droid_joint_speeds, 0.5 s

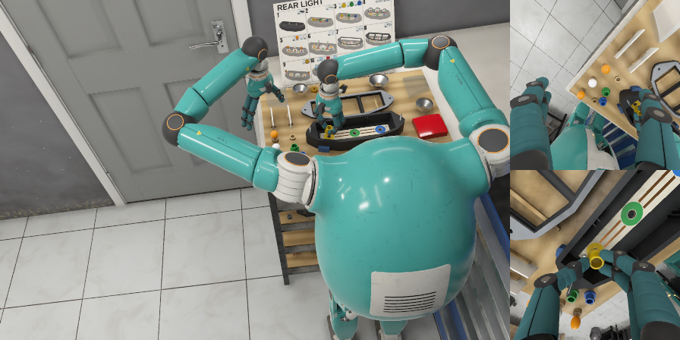R joints 110 22 -83 90 98 -81 -136, 391 99 950, 0 1 -100, -69 -72 0, 11, tips 0 -15 145, 12 14 146, -12 12 146. L joints 81 85 -47 116 -75 103 4, 391 299 1060, -2 1 -100, 64 -77 -1, 126, tips 0 76 146, 12 -74 147, -12 -74 147. Torso joints 468. Base. Camera -637 251 2099, 61 7 -79, -5 -99 -12

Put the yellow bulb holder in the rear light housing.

[-0.04, -0.08, -0.05, -0.08, -0.03, -0.02, -0.02, 1.00, 0.000, 0.000, 0.000, 0.000, 0.000, 0.000, 0.000, 0.000, 0.000, 0.00, 0.00, 0.00, 0.00, 0.00, 0.00, 0.00, 0.00, 0.000, 0.000, 0.000, 0.000, 0.000, 0.000, 0.000, 0.000, 0.000, 0.000, 0.000, 0.000, 0.000]
